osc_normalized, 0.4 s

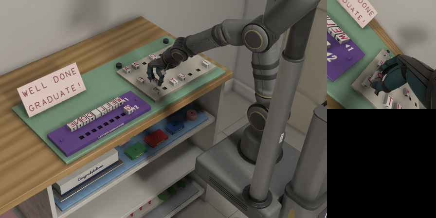R 502 74 80, 0 0 -100, 100 3 0, 24, tips 12 19 105, 18 55 106, 3 56 105. Base. Camera -519 987 1146, 55 -51 -66, -66 -75 3

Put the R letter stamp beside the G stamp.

[-0.053, 0.498, 0.001, 0.000, 0.000, 0.000, 0.78, 0.000, 0.000, 0.000, 0.000, 0.000, 0.000, 0.000, 0.000, 0.000, 0.000, 0.000, 0.000]
